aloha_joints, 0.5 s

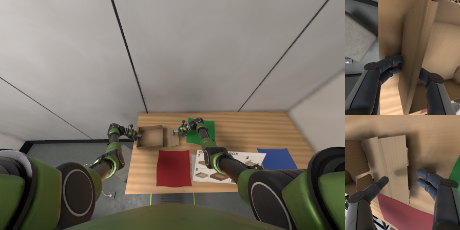R joints -1 21 44 67 -82 66, 531 -48 39, -4 44 -90, 7 -90 -44, 59, tips 0 -39 145, 12 38 146, -12 38 146. L joints 27 21 45 51 -95 58, 504 295 22, 1 -31 -95, 7 -95 31, 4, tips 0 14 145, 12 -7 144, -12 -7 143. Torso joints 765. Base. Camera 106 1 979, 56 0 -83, -1 -100 0
[0.469, 0.358, 0.789, 0.899, -1.656, 1.006, 0.03, 0.000, 0.014, 0.145, 0.012, -0.007, 0.144, -0.012, -0.007, 0.143, -0.026, 0.359, 0.772, 1.168, -1.439, 1.148, 0.47, 0.000, -0.039, 0.145, 0.012, 0.038, 0.146, -0.012, 0.038, 0.146, 0.765, 0.000, 0.000, 0.000]

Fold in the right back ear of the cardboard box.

[0.496, 0.417, 0.657, 0.940, -1.674, 0.939, 0.00, 0.000, -0.006, 0.135, 0.012, 0.005, 0.138, -0.012, 0.004, 0.139, -0.043, 0.378, 0.715, 1.197, -1.418, 1.115, 0.47, 0.000, -0.039, 0.145, 0.012, 0.038, 0.146, -0.012, 0.038, 0.146, 0.765, 0.000, 0.000, 0.000]
